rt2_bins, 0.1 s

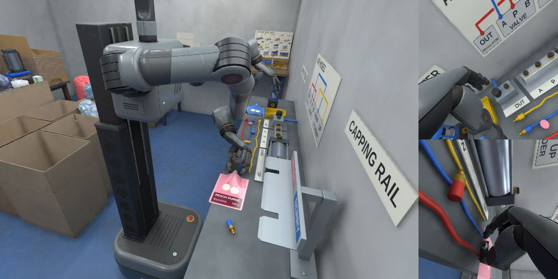R 409 -97 868, -5 -69 -72, 96 -24 16, 12, tips 16 27 123, 25 67 125, 6 44 75, -13 40 67. L 454 376 1027, 0 0 -100, -100 0 0, 96, tips 17 13 122, 29 -106 123, 6 -107 125, -18 -107 121. Base. Camera 469 -715 1358, -22 83 -51, 96 28 3

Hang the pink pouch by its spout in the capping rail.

0 128 127 128 127 126 128 232 128 132 128 128 125 128 128 128 128 128 128 128 128 128 128 128 128 128 0 128 128 128 128 128 128 128 128 128 128 128 128 128 128 128
